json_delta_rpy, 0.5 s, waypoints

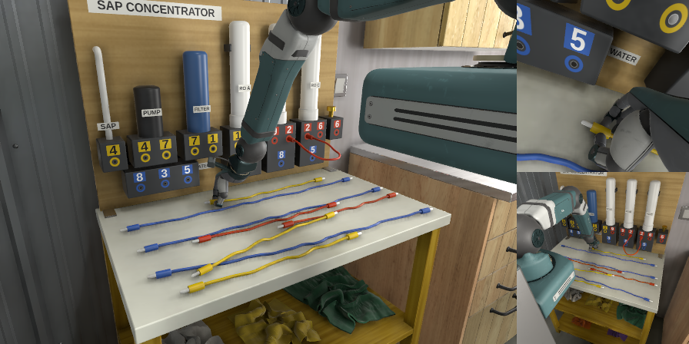R 711 123 -4, 6 32 -94, 96 -28 -3, 2, tips 18 34 106, 19 58 107, 6 43 70. Camera -136 478 404, 82 -48 -32, -51 -86 1

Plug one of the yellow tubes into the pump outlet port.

{"arm": {"position": {"x": -3.1, "y": 2.6, "z": 0.2}, "rotation": {"roll": 13.4, "pitch": -3.9, "yaw": -13.3}, "grip": 0.00, "thumb": {"thumb_x": 0.6, "thumb_y": 5.4, "thumb_z": -2.2}, "index": {"index_x": 1.1, "index_y": -6.0, "index_z": -1.8}, "middle": {"middle_x": 0.0, "middle_y": 0.0, "middle_z": -4.4}}}
